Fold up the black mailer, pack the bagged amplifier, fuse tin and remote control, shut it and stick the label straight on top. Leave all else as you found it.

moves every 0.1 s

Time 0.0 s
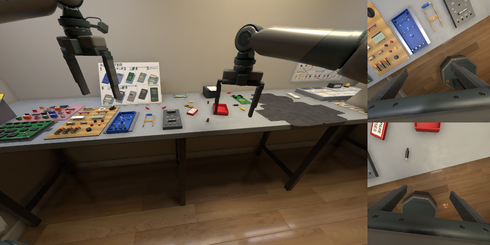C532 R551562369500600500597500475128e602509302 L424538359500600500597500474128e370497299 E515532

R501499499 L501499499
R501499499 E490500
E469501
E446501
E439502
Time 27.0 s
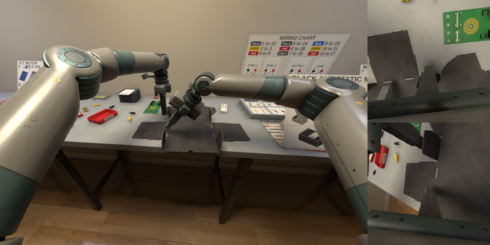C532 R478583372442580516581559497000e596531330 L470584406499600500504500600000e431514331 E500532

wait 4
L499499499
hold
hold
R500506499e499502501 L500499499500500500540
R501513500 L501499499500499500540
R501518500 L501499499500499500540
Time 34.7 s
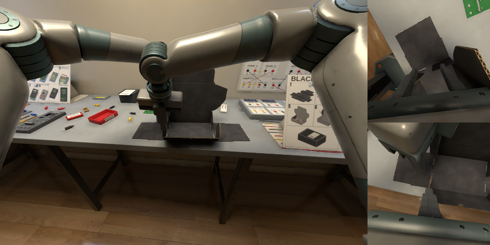C532 R478571355493592538600508500000e566495321 L475573378500600495533504594069e415499320 E500532

R499503490500502499500
R497502477499503499500
R498509462496502499500
R501518455492501500500
R504531457490500500500
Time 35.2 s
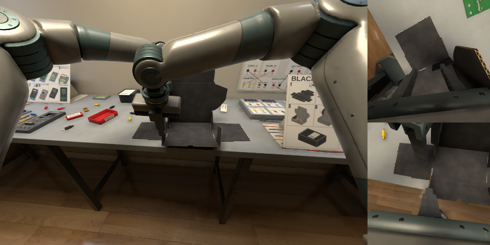C532 R478573345494594535600507497000e565494320 L475573377501600495533504594069e415499320 E500532

R505539466490500500500e501516511
R505540480492500500500e501519513
R504535493e501519512
R503522506499500500500e501514509
R502509514503500500500e501507505
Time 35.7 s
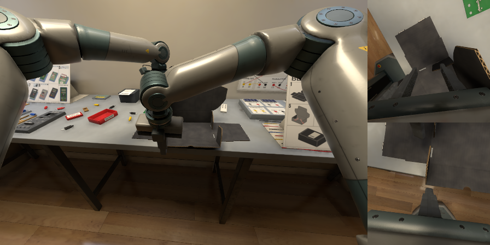C532 R479588337494596526600507497000e565500324 L475573377501600495533504594068e415499320 E500532

R501495517506500500500e500497498
R501486516509500500500
R501479517510501500500
R501476519510501500500
R501477522509501500500
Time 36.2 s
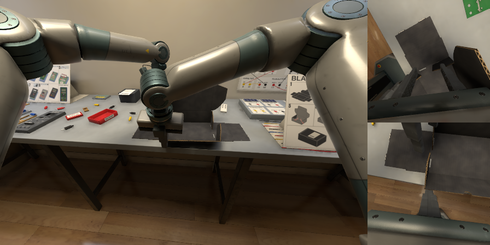C532 R480583344494593536600507497000e565496321 L475573377501600495533504594069e415499320 E500532

R501479523508500500500
R501484524
R501487523503500500500
R501492521 L499507497496500501500
R501495518 L500506497495498501500
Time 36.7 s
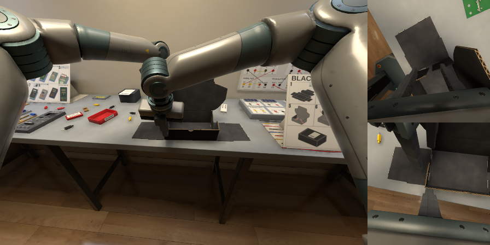C532 R480577353495591542600507497000e566495321 L475573377501600495533504594069e415499320 E500532

R501499512 L502506497495491502500
R501500507 L504506496496483503500e513499503
L506507496498477503500e514496501
L505507497499476503500e512496500
L503508497500482502500e507498500
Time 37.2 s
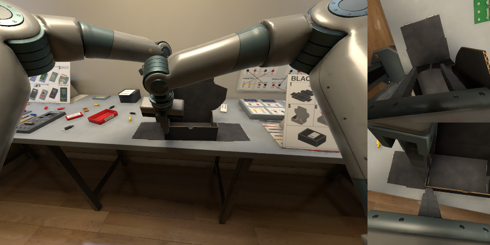C532 R480576356495591542600507497000e566496321 L477573377500600494512506599068e418497319 E500532

R501499499 L500508498501490501500e502499500
R502493491 L499508498502496501500
R508486483499500499500 L498508498502499501500
R528484483497500499500e527490489
R551486489494500498500e549497489
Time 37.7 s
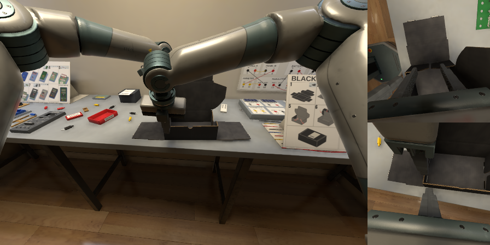C532 R483573352495591541600507497000e569494319 L477573377500600499504501600068e418495317 E500532

R569489497492500498500e566505489
R578492501491500498500e572511488
R580492501491500498500e572514484
R580492501491500498500e570516481
R580492500491500497500e566518478
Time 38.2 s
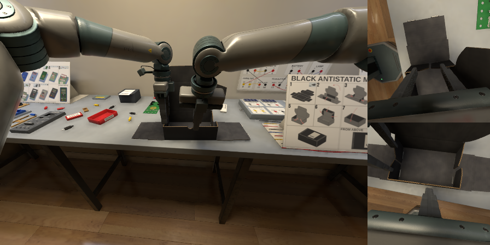C532 R514569352497595531600504497000e598497313 L477573377500600498504502600068e417495318 E500532

R580492501491500497500e561519477
R580493503490500497500e556521476
R579495506490500497500e551522477
R578501512490500498500e545525480
R575508518491500499500e538527485
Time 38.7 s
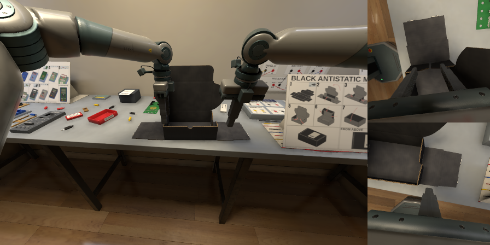C532 R547567354499598517600501497000e622506303 L477573377500600498504502600069e417495318 E500532

R573513523491500499500e531528489
R571518525491500499500e524528494
R563524525491500499500e517527499
R552532523492500499500e511526504
R534536518494500499500e505522507
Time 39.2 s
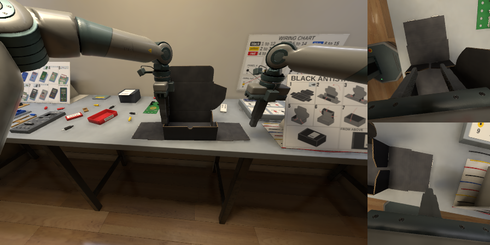C532 R575575364499600504600501497000e633517299 L477573377500600498503502600069e417495318 E500532

R519534513496500499500 L497508498500500500500
R508524507
hold
hold
hold
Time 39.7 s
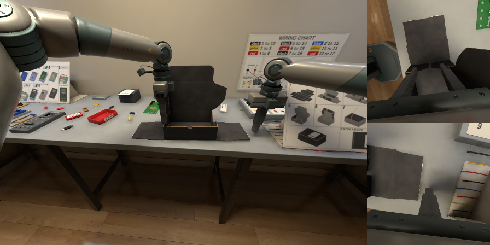C532 R581585368499600500600501497000e633522301 L477573376500600499503501600068e417495317 E500532

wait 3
R497498499
hold
R497498499
hold
hold
R497499500
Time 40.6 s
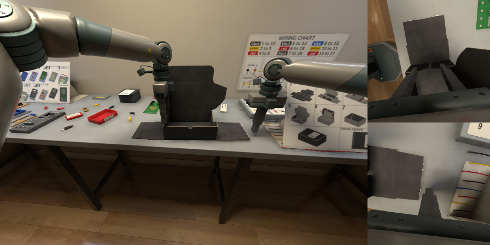C532 R580584368500600500600500497000e633522301 L477573376500600499503501600068e417495317 E500532

R496500501
R495507501
R495514501
R495516500
R493513500
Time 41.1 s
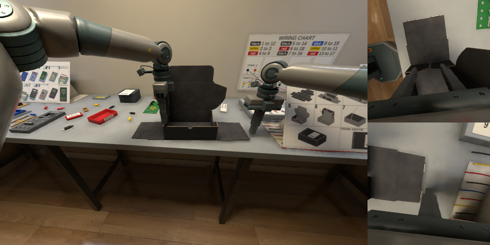C532 R579588368500600500600500497000e633523302 L477573376500600499503501600068e417495317 E500532

R491507500
R489502500
R491499500
R494496499500501500500
R496491499
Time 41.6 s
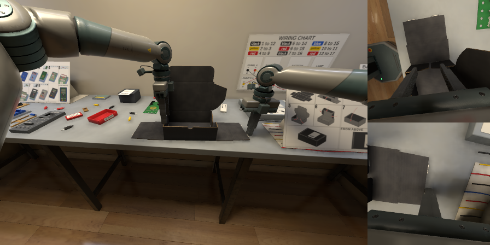C532 R576590368500600500600500497000e631524304 L477573376500600499503501600068e417495317 E500532

R496486499 L498508499
R495480500500500502500
R493476500500500504500e498491498
R489474500500500506500
R485474500500500506500
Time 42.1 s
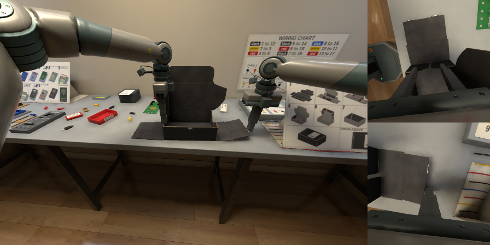C532 R574583368497600500600503496000e631521303 L477573376500600498503502600068e417495317 E500532

R481475500501500505500
R478477500501500504500
R478481501501500504500
R483486500
R502496500504500501500
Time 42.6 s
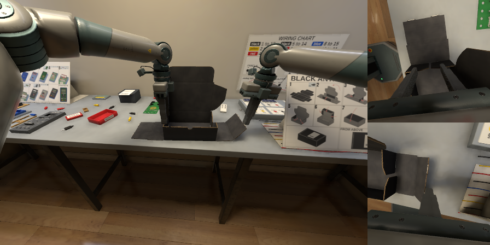C532 R568574369491600501600509496000e628518304 L477573376500600498503502600068e417495318 E500532

R521507499509501498500
R533522499515501495500e531512472
R533532498519501494500
R521534498520501494500
R509529499519501496500
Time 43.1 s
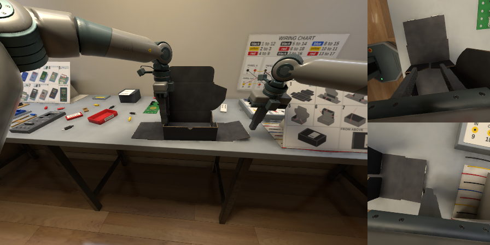C532 R578582368497598521600504497000e639523294 L477573377500600498503502600068e417495318 E500532

R496518499518501498500
R489507500518501502500
R487492500518501513500
R488481500518501525500
R488475500513500532500
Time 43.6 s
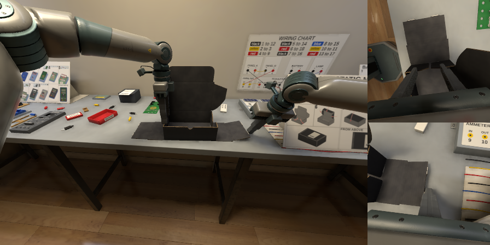C532 R575585368489588545599514496000e649530285 L477573376500600498503502600068e417495318 E500532

R485474500508499532500e524525464
R477477500503498524500
R472482501501497516500
R470494501499496508500
R471504501496495503500
